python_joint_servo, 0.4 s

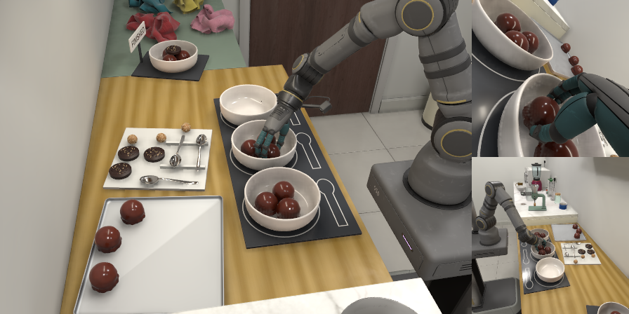R joints 35 23 -13 117 67 58 -130, 407 -173 39, 14 10 -98, 80 57 18, 41, tips 13 14 105, 18 67 105, 4 66 105. Torso joints 488. Base. Camera 625 615 697, -13 -76 -64, -99 16 0
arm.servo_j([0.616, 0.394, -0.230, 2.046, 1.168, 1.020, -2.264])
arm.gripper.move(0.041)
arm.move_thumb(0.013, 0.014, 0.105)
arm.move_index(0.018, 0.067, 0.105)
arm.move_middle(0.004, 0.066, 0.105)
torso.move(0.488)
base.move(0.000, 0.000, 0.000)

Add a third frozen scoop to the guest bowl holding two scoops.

arm.servo_j([0.616, 0.402, -0.228, 2.048, 1.174, 1.014, -2.272])
arm.gripper.move(0.043)
arm.move_thumb(0.013, 0.013, 0.105)
arm.move_index(0.018, 0.069, 0.105)
arm.move_middle(0.004, 0.068, 0.106)
